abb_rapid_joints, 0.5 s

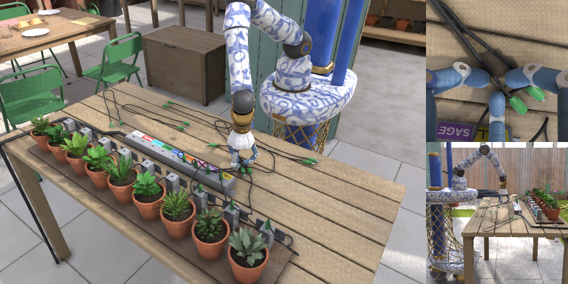R joints 27 50 37 113 127 -35 155, 481 24 10, 0 0 -100, 33 95 0, 20, tips 0 -18 133, 15 9 133, -16 9 132. Torso joints 559. Base. Camera 1229 480 736, -64 -49 -58, -60 80 -1
MoveAbsJ [26.5,50.2,36.8,113.1,127.2,-35.1,155.3], vmax, fine, tool0;
g_MoveTo 19.6;
Set_thumb [0.0,-17.7,132.9];
Set_index [15.3,9.0,132.6];
Set_middle [-15.5,8.9,132.4];
Set_torso [559.1];
Set_base [0.0,0.0,0.0];

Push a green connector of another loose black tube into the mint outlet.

MoveAbsJ [25.0,51.2,37.2,110.7,127.8,-36.4,155.4], vmax, fine, tool0;
g_MoveTo 20.1;
Set_thumb [0.0,-18.1,133.1];
Set_index [15.5,9.3,132.8];
Set_middle [-16.0,9.1,132.6];
Set_base [0.0,0.1,0.0];
